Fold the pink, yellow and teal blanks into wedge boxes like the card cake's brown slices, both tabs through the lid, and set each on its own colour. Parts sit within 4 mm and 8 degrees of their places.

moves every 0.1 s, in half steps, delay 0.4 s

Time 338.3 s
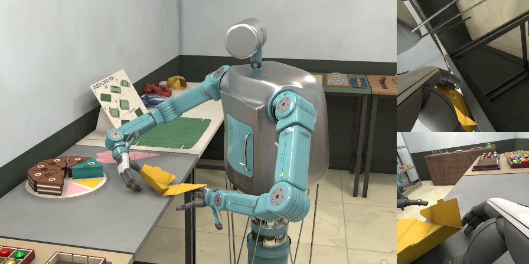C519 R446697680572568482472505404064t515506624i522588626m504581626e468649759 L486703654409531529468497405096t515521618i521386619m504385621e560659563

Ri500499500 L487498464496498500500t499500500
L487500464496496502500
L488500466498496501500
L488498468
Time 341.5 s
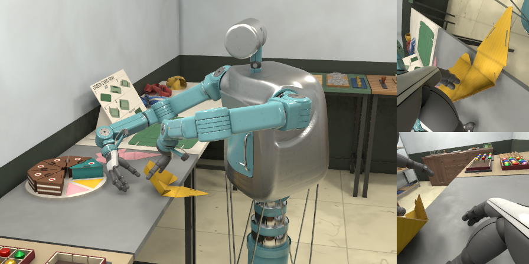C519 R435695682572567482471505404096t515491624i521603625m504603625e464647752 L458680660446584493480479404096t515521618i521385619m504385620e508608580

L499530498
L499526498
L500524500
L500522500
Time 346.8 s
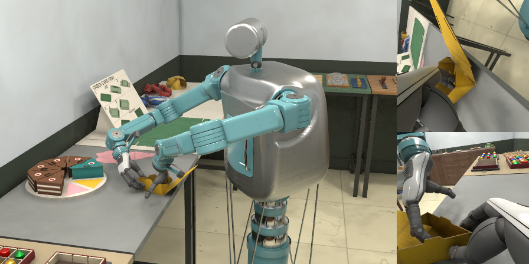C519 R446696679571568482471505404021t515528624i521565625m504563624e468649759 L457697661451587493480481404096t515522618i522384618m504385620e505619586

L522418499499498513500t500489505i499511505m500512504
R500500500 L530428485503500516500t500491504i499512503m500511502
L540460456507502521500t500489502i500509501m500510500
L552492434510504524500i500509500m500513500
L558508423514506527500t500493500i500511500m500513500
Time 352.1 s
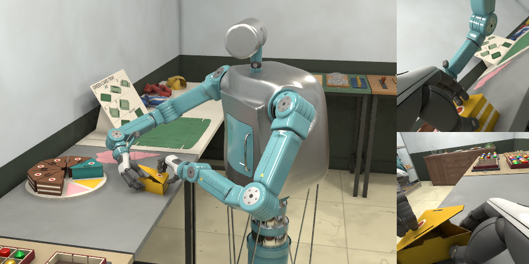C519 R446696679571567482471505404020t515529624i521565626m504563625e468650759 L469688677459577549549564441034t515478625i521429626m504428626e542667580

Rt499500500i500501500m500500501
Rt500499500m500501500 L503502501500496500500
Rt500498500i500502500m500502500 L500502500
Rt500498500i500502500m500503500
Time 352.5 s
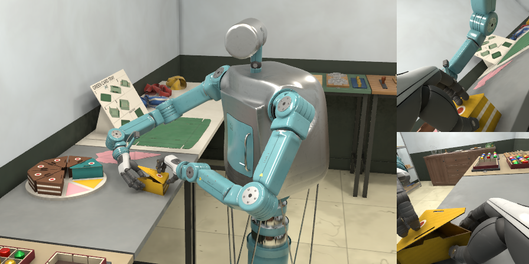C519 R447696679571567482471505404020t515529624i521565626m504563625e468650759 L468688677459577549549564441035t515478625i521429626m504427626e541667580

Rt500497500i500503500m500503500 Lm500501499
L496500502
Ri500502500 L492500501m499502499
Rt501499500m500501500 L490500502
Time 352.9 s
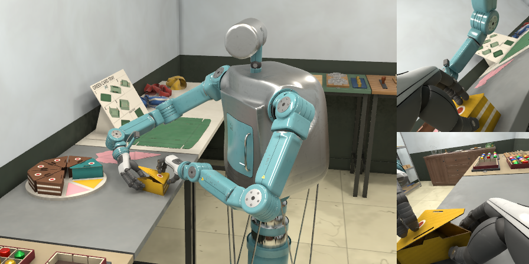C519 R447696679572567482471505404023t515527624i521566626m504563625e468650759 L468688677458577548550564442035t515478625i521429626m505427626e544669582

Ri500500499 L490500502
Ri500499500 L490500502
L490500502t500499499
L489502500
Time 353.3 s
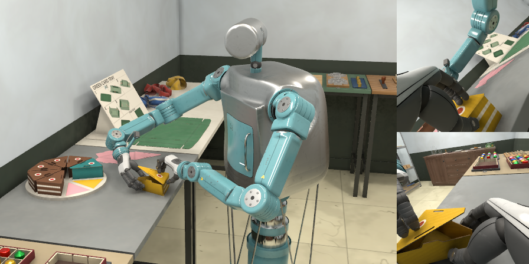C519 R447696679571567482471505404029t514524624i521570626m504566625e468650759 L468688677458577548550564442035t515478625i521429626m504428625e543669582

Ri500498500 L489502500t499498499m500500501
Rt502501499 L489500500
Rt502502499 L492500501
Ri500498499 L494502502t497497500
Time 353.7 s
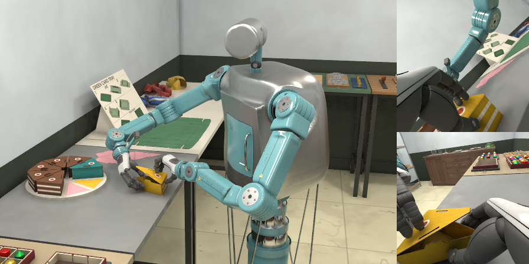C519 R446696679571568482471505404031t514523624i521570626m504567625e468650759 L466688678458577548550564442035t516479625i521429626m504429625e541669583

Rt503503500 L496502502t497496500m501499500
Rm500499499 Lt497495500
Rt502502501i500496500m500499500 Lt496495500
Rt502506500i500494499m500498500 Lm500499500
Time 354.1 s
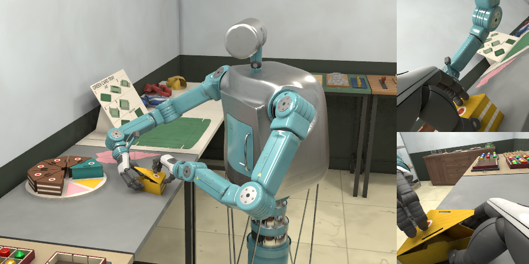C519 R446696679571568482471505404031t514522624i521570626m504567625e468650759 L464688678458577548550564442036t517480624i521429626m504429625e540668583

Rt502509499i500492499 Lt496494499
Rt502510498i500493498m500498499 Lt496494499
Rt503511498i500492498m500497499
Rm500497499 Lt495494499
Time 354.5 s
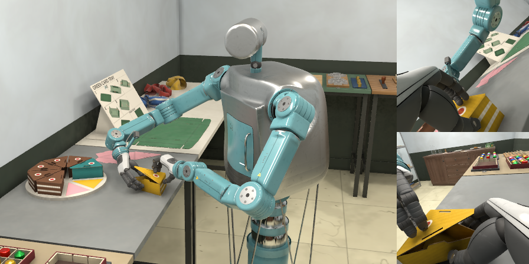C519 R446696679571568482471505404031t514522624i521570625m504567625e468650759 L464688678458577548551564442036t517480625i521429626m505429625e540668583

hold
Lt495494498
L497502499m499501500
Lt495494498
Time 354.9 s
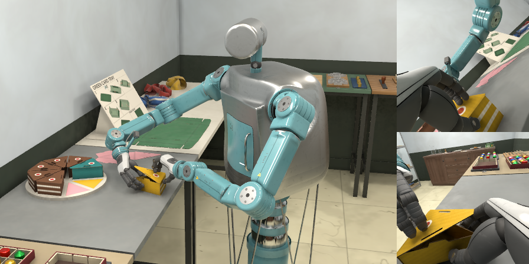C519 R446696679571568482471505404027t513524624i521567625m504566625e468649759 L464688678458577548551564442035t516479625i521429626m504428625e540668583

hold
Lt496494499
hold
Lm500502500
L496502502497500499500m501502500
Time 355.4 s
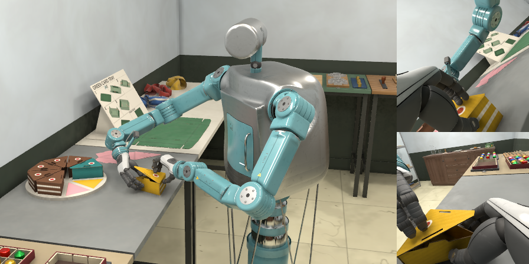C519 R446696679571568482471505404027t513524624i521567625m504566625e468649759 L464688678458577548551564442035t515478624i521429626m504428625e540668583

L496502502494500496500t496493499
L497502503491502493500
L495502504487502490500t497494499
L493502505484500487500
L493502505481500486500
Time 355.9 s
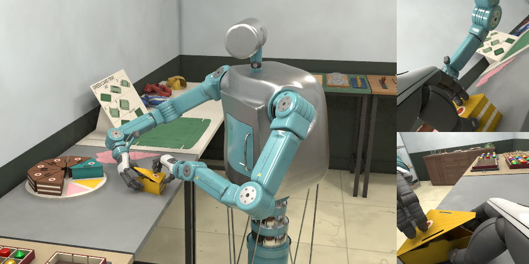C519 R446696679571568481471505404027t513524624i521567625m504566625e468649759 L464688678459578547552563441034t515478624i521429626m504429625e540668583

L495502504481500486500m500499500e459472507
L496502506483500486500t497496500
L493504505483500486500t497497500
L495504504484502487500
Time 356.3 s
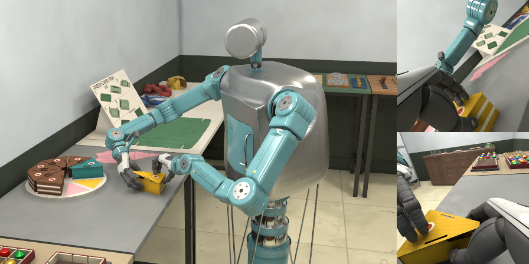C519 R446696679571568481471505404027t513524624i521567625m504566625e468649759 L464689678466585539556552436032t515476624i521429626m504430625e535665583

Lt498497499
L498504501497500497500m499499500
hold
Lm499498501
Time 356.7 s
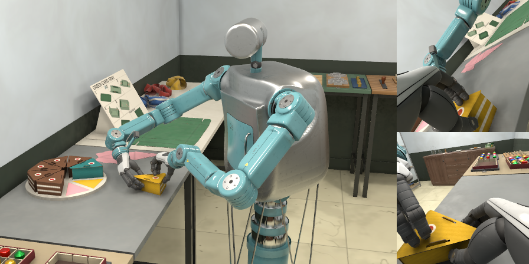C519 R446696679571568482471505404027t513524624i521567625m504566625e468649759 L464689679475593528561537430033t514477625i521429626m504430625e527660585

Rt503507499i500496499m500498500 L499502498t499500499i500498500m500496501
Rt501502500i500499500m500499500 L507496497t499507500i500492500m500489501
R504502498501498502500t500499500i500501500m500501500 L520486491t499515500i500487500m500483501
R506500499504498514500t499499500i500501500m500502500 L543468479t500521500i500483500m500481500
R508496499507498525500t499498500i500502500m500503500 L560454463t501521500i500482500m500483500
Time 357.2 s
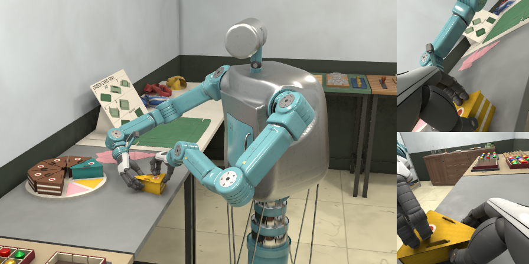C519 R446696679571568482471505404027t513524624i521567625m504566625e468649759 L464689679477594526562534429033t514477624i521429626m504429624e525658586

R508496499506498530500t499498500i500502500m500503500 L564452446497502503500t502516501i500482500m501485500
R508496499507498532500t500494500i500506500m500507500 L556458432492502508500t502517498i500487499m500485499
R508496499507498532500t501489500i500512500m500513500 L536472417486504517500t501517495i500484495m500483496
R508496499505498533500t501484500i500516500m500517500 L518488405480506524500t500518492i500487493m500485493
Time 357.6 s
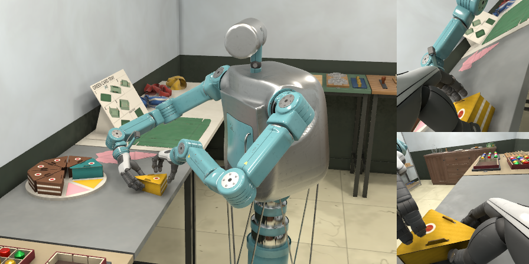C519 R447696679569570483472504404029t514523624i521568625m504566625e468649760 L468686677478594526562534429059t513489624i521416626m504413626e527658583

R508498499505498531500t501488500i500514500m500514500 L509496400477508527500t498516491i500482490m500487492
R510498498506498530500m500509500e502480521 L506498399475508528500i500486492m500490494
R510496498507498532500t501497500 L506498399475508528500t500505496i500491494
R509496500507498532500 L506500397475508528500
